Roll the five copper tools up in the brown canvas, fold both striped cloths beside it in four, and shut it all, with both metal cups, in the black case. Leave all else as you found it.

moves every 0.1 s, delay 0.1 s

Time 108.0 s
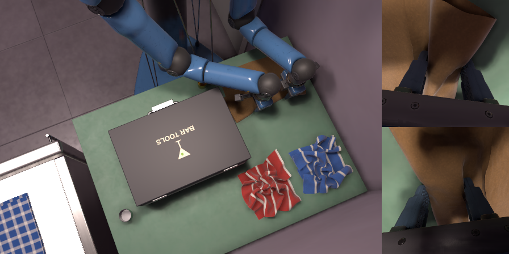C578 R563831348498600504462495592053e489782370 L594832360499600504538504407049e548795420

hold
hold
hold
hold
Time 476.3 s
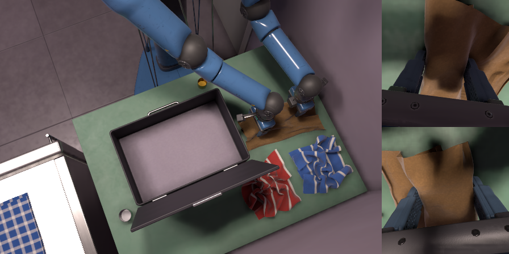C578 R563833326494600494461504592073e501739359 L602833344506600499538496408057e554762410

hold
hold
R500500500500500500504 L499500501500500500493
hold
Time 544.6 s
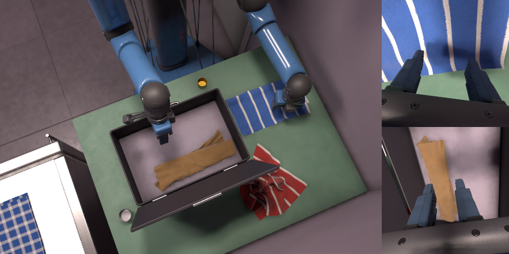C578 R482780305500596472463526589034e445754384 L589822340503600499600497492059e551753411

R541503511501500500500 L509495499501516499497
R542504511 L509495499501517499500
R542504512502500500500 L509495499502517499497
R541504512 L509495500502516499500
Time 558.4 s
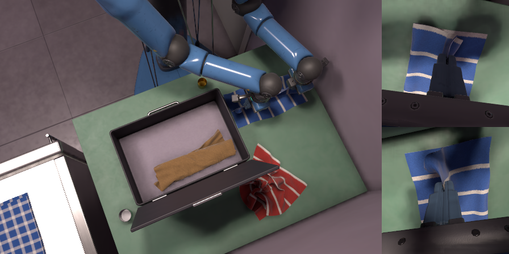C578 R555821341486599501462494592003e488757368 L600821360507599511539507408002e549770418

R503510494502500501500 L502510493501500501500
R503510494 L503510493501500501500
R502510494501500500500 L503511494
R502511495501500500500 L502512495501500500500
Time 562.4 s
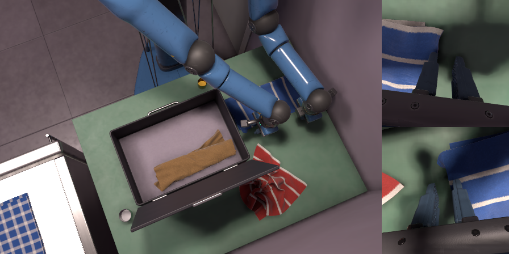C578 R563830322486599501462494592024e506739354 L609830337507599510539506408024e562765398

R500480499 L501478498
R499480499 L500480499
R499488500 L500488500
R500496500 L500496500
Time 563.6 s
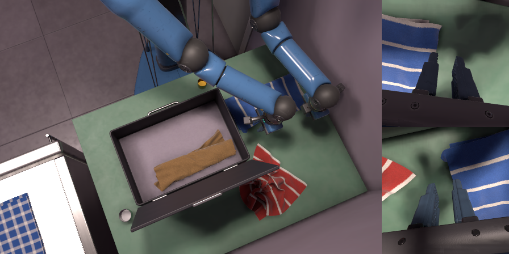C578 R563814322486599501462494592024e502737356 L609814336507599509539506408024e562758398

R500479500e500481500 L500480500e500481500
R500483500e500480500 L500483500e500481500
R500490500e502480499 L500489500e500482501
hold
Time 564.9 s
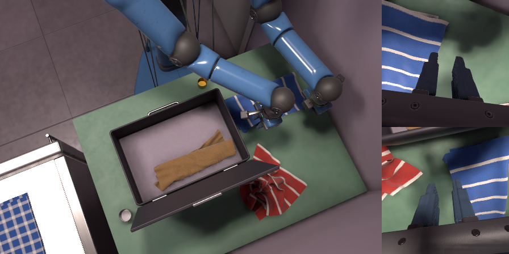C578 R559801321490599495461501592027e492738361 L607808338507600507556501417033e559751402

R486486499496500498500 L492504506498485500503
R486486499496500498500 L493503506498484499500
R486486499495500498500 L493504506497484499503
R486486500495500497500 L493503506497484500500
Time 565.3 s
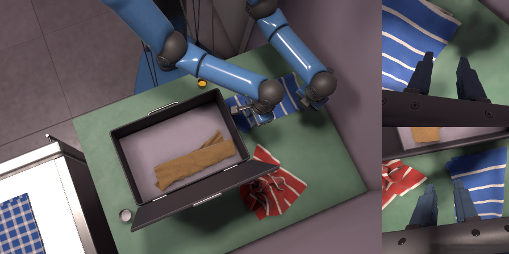C578 R552795321495599488461509592028e483743365 L603810341507600505574498433040e556752406

R483486499496500497503 L492503506497485500500
R472489494497500499500 L491503505498487500500
R460493491498500500500 L491504503499489500504
R454495489499500499500 L491505502500490500500
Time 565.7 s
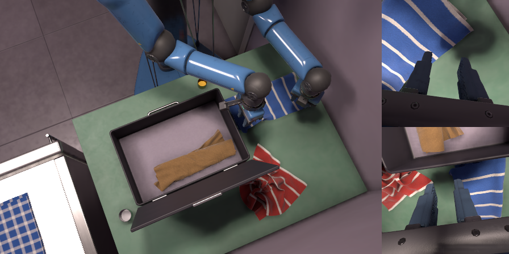C578 R542790319498598483462515591028e473748368 L600811343506600502587496450044e554753410

R454495488498500499500 L490504502500490501500
R454495488 L490504503499490501500
R454495489498500500500 L490505503499490500504
R454494489 L490505503499490500500
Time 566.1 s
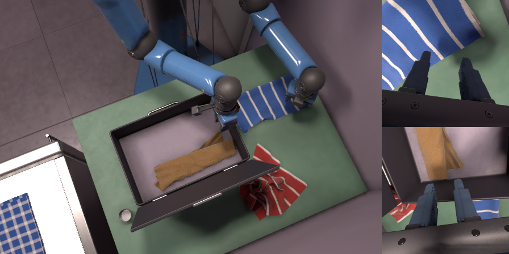C578 R521787314500598481462518591031e459753373 L595814344505600502593496465048e552753412

R454494489498500500500 L491504503499490501500
R455495489498500500500 L491504503500490501500
R455495489498501500500 L490504502500490501504
R454495488498501500500 L490505502499490501500
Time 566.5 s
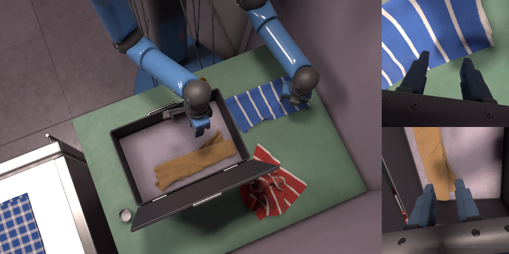C578 R501785309501598478462521590031e449754379 L591816345504600502598496480052e550754414

R454494488498500500500 L491505503499490500500
R454494489498500500500 L491504503499490500500
R454495489498500500500 L490504503499489501504
R455495488498500500500 L490504503500490501500
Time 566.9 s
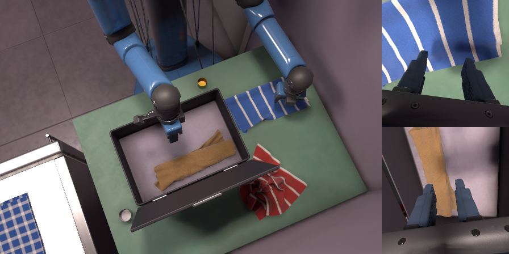C578 R480782304502597475463523590031e444754385 L587818346503600501600497496056e549754417

R455494488498500500500 L491504502500490501500
R454494488498500500500 L491505502499490501500
R454495489498500500500 L490505503499490501504
R454495489498500500500 L490504503499490500500
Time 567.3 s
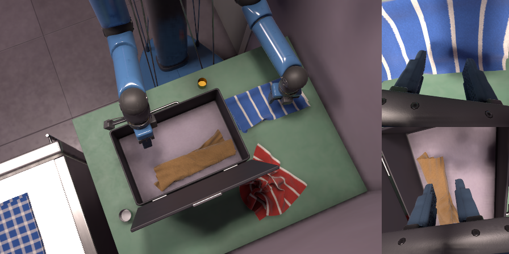C578 R460780299503596473462526589031e444754388 L583820348502600501599498512060e547754419

R454494488498501500500 L491504502499490500500
R454494487498501500500 L491504502500490501500
R454495488498500500500 L490505503500489501504
R454495488498500500500 L490505503499489501500
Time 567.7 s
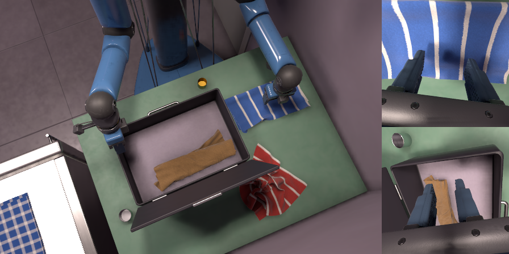C578 R439777294504595470463529588031e444754384 L578822349501600501596499527064e546754421

R457495489 L492504502499491500500
R473496493499500500500 L495502501499495500500
hold
hold
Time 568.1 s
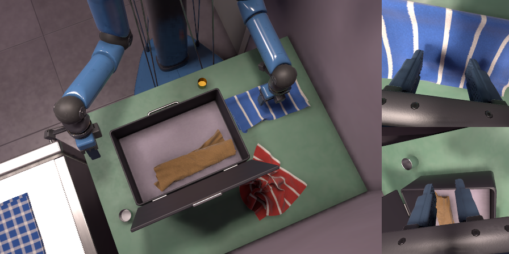C578 R424776291505595468463531587031e443754379 L575823349501600499593500538064e545754423

hold
hold
hold
hold
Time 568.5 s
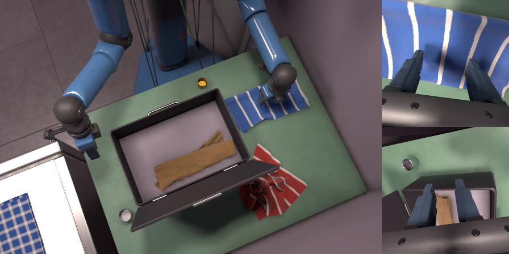C578 R425776291504595468463531587031e443754379 L576823349500600499593500538064e545754423

R501500500
R501500500
hold
hold
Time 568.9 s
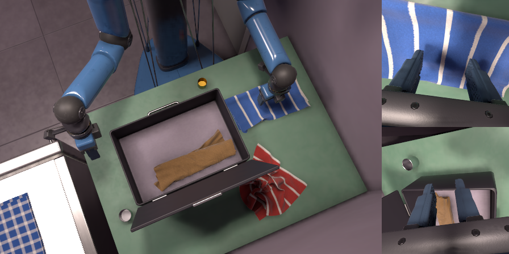C578 R425776291504595468463531588031e443754379 L575823349500600499593500538064e545754423

L500507501
L499514502
L499517502
L500516501
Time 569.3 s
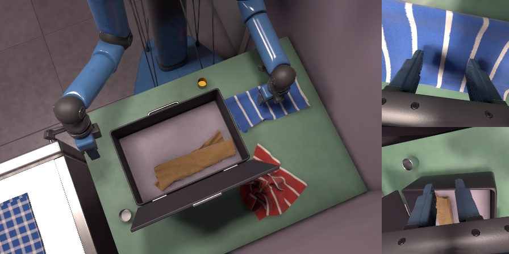C578 R425776291504595468463531588031e443754379 L575828350500600499593500538064e545754423

L500511501
L500506500
L500504500
L500504500
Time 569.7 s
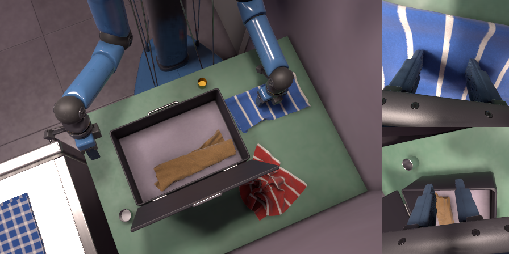C578 R425776291504595468463531588031e443754379 L575832350500600499593500538064e546754422

hold
hold
L500501500500500500495
hold
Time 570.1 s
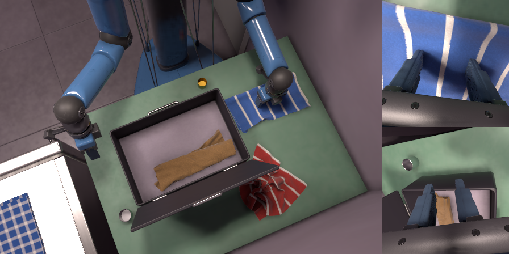C578 R425776291504595468463531587031e443754379 L575833350500600499593500538064e546754422

hold
hold
L500500500500500500495
hold
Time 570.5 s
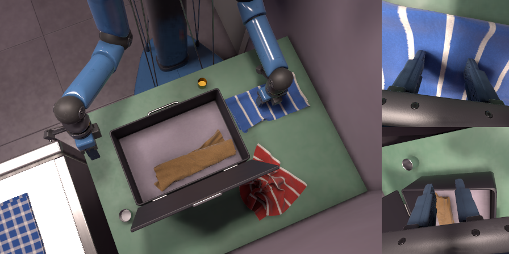C578 R425776291504595468463531588031e443754379 L575833350500600499593500538054e546754422

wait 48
L500501500500500500495
hold
L500500500500500500494
hold
hold
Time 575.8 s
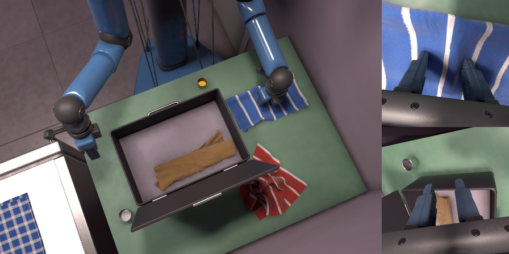C578 R425776291504595468463531588031e443754379 L575833350500600499593500538048e546754422

hold
L500501501500500500495
hold
hold
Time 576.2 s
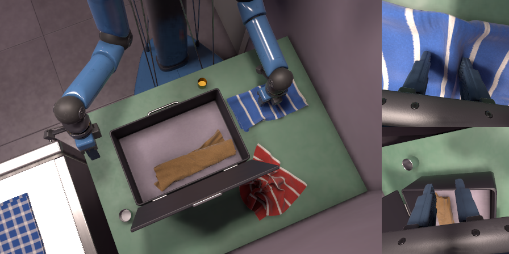C578 R425776291504595468463531588031e443754379 L575833350500600499593500538043e546754422

hold
L500501500501499500495
hold
L500501500500500500500
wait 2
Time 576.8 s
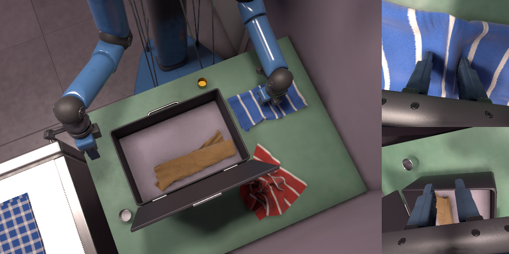C578 R425776291504595468463531587031e443754379 L575833350500600500592500538038e546754422

L500501500500500500495
hold
hold
hold
L500500500500500500495
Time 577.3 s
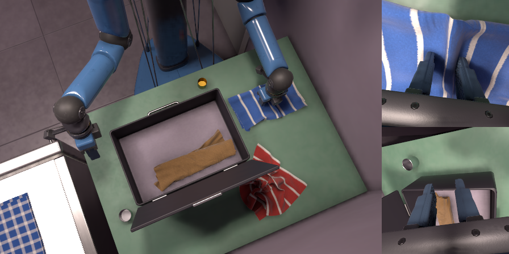C578 R425776291504595468463531587031e443754379 L575833350500600500592500538034e546754422

hold
L501501500
hold
hold
L500501500500500500495
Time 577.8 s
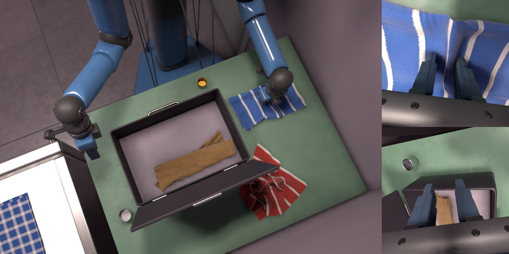C578 R425776291504595468463531587031e443754379 L575833350500600500592500538029e546754422

hold
L500500500500500500494
hold
L500501500
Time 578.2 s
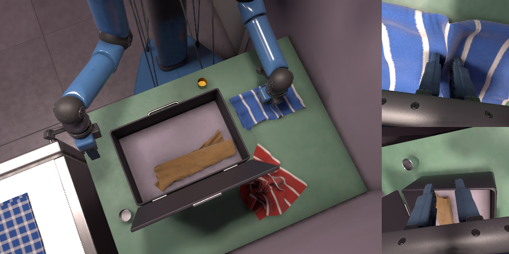C578 R425776291504595468463531588031e443754379 L575833350500600500592500538018e546754422

hold
L500500500500500500495
hold
L500501500500500500493
L500501500500500500493
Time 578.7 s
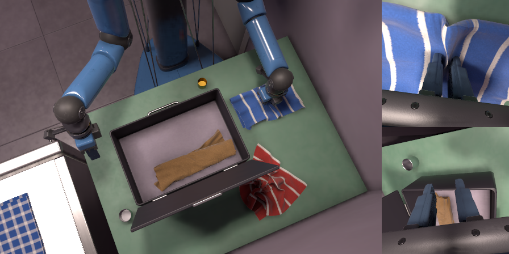C578 R425776291504595468463531587031e443754379 L575833350500600500592500538006e546754422

hold
hold
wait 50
L500496500
L500491500
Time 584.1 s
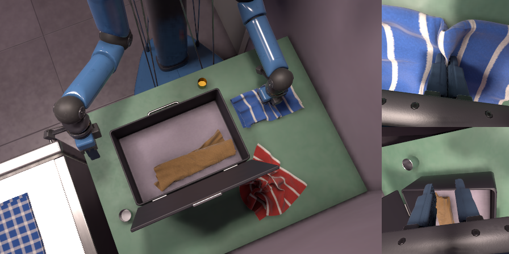C578 R425776291504595468463531588031e443754379 L575832350500600500592500538006e546754422

L500489500500501500490
L500488500
L500488500500500500500
L500489501
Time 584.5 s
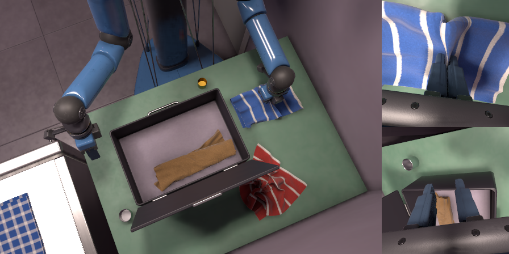C578 R425776291504595468463531588031e443754379 L575827350500600500593500538006e545754423

L500489501
L500489500
L500489500
L500488500
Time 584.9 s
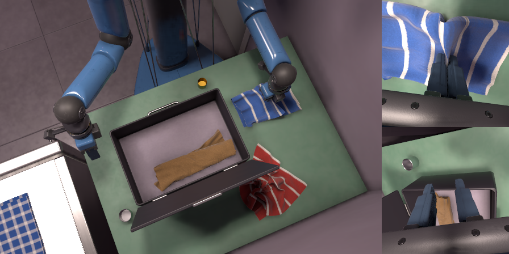C578 R425776291504595468463531588031e443754379 L575822350500600500593500538006e545754424

L500486499
L500483499499500500500
L500481499
L500482500499500499500
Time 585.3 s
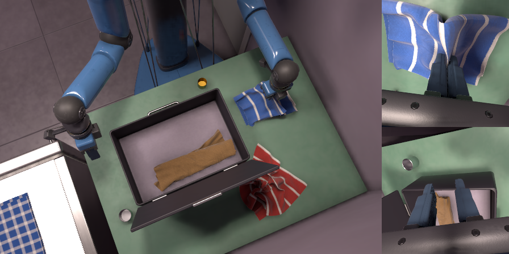C578 R425776291504595468463531588031e443754379 L575815350500600499593500538006e545754425

L500482499499500499500
L500482499
L500482499499500500500
L501482499
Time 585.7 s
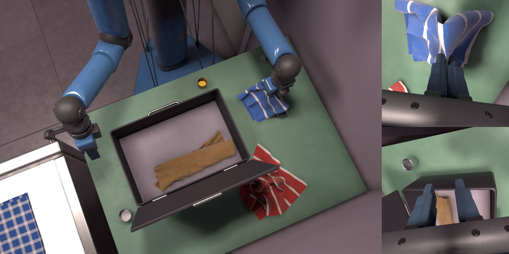C578 R425776291504595468463531588031e443754379 L575807350502600497592500538006e544754425

L500482499499500500500
L500481499
L500481499499500499500
L500483499
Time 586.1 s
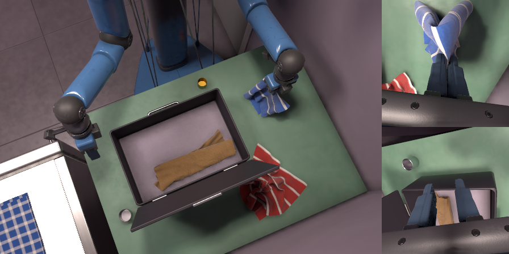C578 R425776291504595468463531588031e443754379 L576798349502600495592500538006e545754425

L500490500
hold
hold
hold
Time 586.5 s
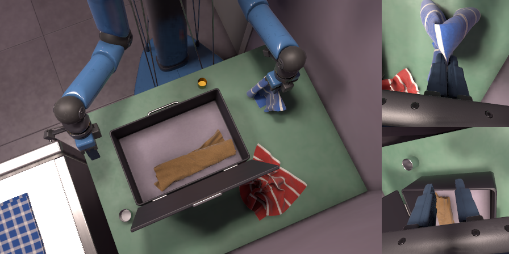C578 R425776291504595468463531588031e443754379 L576796349503600495592499538006e545754424

hold
hold
hold
hold
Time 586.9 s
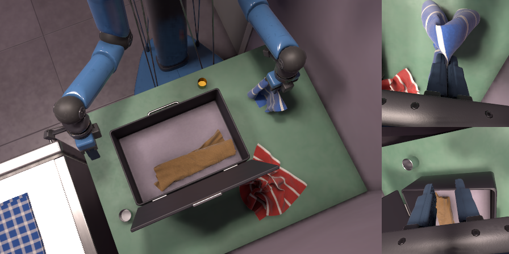C578 R425776291504595468463531588031e443754379 L576796349503600495592499538006e545754424

hold
hold
hold
hold
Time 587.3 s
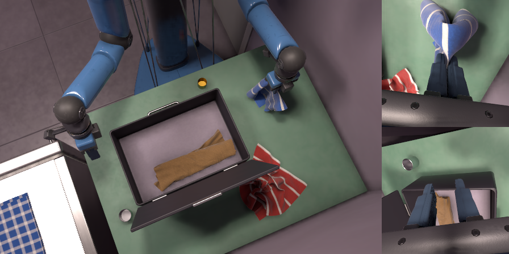C578 R425776291504595468463531588031e443754379 L576796349503600495592499538006e545754424

hold
hold
hold
hold
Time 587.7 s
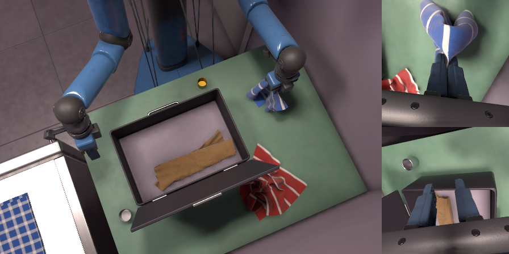C578 R425776291504595468463531588031e443754379 L576796349503600495592499538006e545754424

hold
hold
R500499500 L500498500
R500494500e500494499 L500493500499500500500e500494501
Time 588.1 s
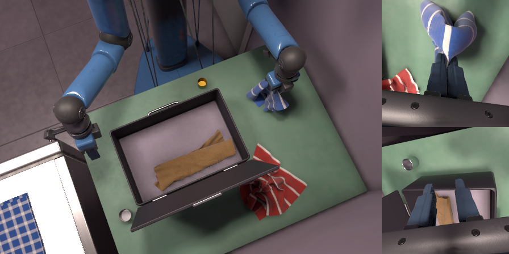C578 R425776291504595468463531588031e443754379 L576796349503600495592499538006e545754424

R500486500e500486500 L500486500e500486501
R500479500e500480499 L500480500e500480500
R500477500e500479499 L500478500e500479499
R500479500e500480500 L500479501e500480500
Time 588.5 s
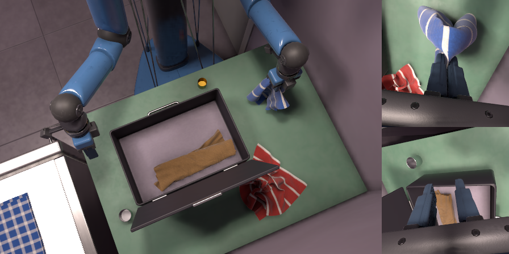C578 R425767291504595468463531587031e443747378 L576788349502600495593500538006e545747424

R500485500e500482501 L500485500e500482500
L500493500
hold
hold
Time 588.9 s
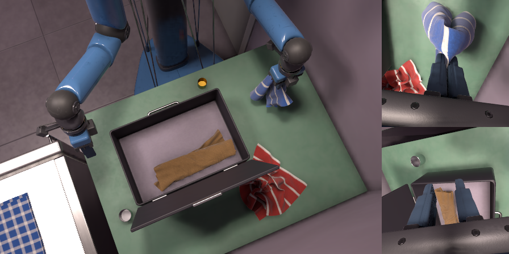C578 R425764291504595468463531588031e443742379 L576784349503600495592500538006e545742425

hold
hold
hold
hold
